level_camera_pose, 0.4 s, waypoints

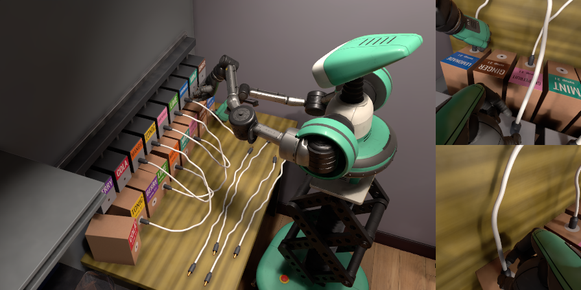R -1 1211 1535, -51 53 67, -31 61 -73, 4, tips 15 31 124, 17 55 125, 6 44 68, -10 40 61, -21 39 54. L -100 991 1365, -89 37 -25, -20 -83 -52, 16, tips 15 -25 124, 15 -69 126, 6 -44 74, -10 -40 66, -21 -39 59. Base. Camera 1264, 0 68 73, 100 0 0
R500803634449553567469561427004t500500500i500500500m500500500r500500500l500500500 L475748591411537475480417448016t500500500i500500500m500500500r500500500l500500500 B500500500

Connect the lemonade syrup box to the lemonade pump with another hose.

R496801636451547573472571436000t506539480i507465479m500500495r500501497l500501497 L475748591411537475480417448017i500499500m500500499l499500500
